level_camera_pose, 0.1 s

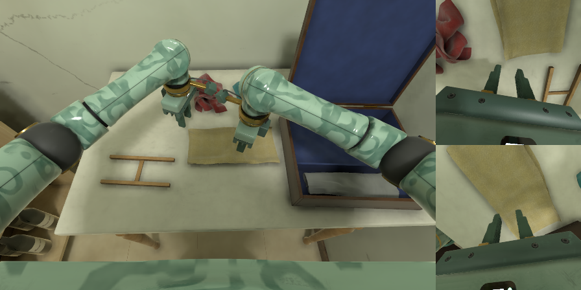R 70 495 317, -8 100 4, 35 -1 94, 30. L -100 497 404, 0 100 1, -35 1 -94, 30. Base. Head 0 58. Camera 566, 0 85 53, 100 0 0
R517624329492600504535499594030 L475624351500600501465501406030 B500500500 E500500

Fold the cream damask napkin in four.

R515624327490599505548500588030 L475624352499600501453500412030
